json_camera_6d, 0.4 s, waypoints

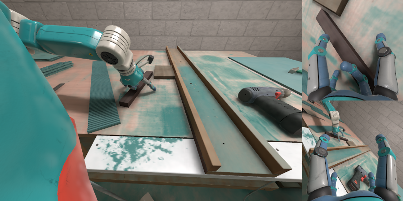R 313 -8 57, -55 -43 72, 83 -22 51, 126, tips 0 -73 123, 72 0 123, 0 72 123, -72 0 123. L -57 -63 456, 16 33 93, 96 17 -23, 122, tips 0 74 123, 72 0 123, 0 -61 123, 18 0 88. Camera 244, 0 -79 -61
{"right": {"position": [0.313, -0.008, 0.057], "rotation": [0.059, -0.878, -0.474, 0.833, -0.219, 0.508], "gripper": 0.126, "thumb": [0.000, -0.073, 0.123], "index": [0.072, 0.000, 0.123], "middle": [0.000, 0.072, 0.123], "ring": [-0.072, 0.000, 0.123]}, "left": {"position": [-0.057, -0.063, 0.456], "rotation": [0.228, -0.929, 0.290, 0.960, 0.165, -0.227], "gripper": 0.122, "thumb": [0.000, 0.074, 0.123], "index": [0.072, 0.000, 0.123], "middle": [0.000, -0.061, 0.123], "ring": [0.018, 0.000, 0.088]}}

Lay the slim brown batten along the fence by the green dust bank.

{"right": {"position": [0.313, -0.008, 0.057], "rotation": [0.059, -0.878, -0.475, 0.833, -0.219, 0.508], "gripper": 0.126, "thumb": [0.000, -0.073, 0.123], "index": [0.072, 0.000, 0.123], "middle": [0.000, 0.072, 0.123], "ring": [-0.072, 0.000, 0.123]}, "left": {"position": [-0.057, -0.063, 0.456], "rotation": [0.229, -0.929, 0.290, 0.960, 0.165, -0.227], "gripper": 0.118, "thumb": [0.000, 0.071, 0.123], "index": [0.072, 0.000, 0.123], "middle": [0.000, -0.056, 0.123], "ring": [0.017, 0.000, 0.078]}}
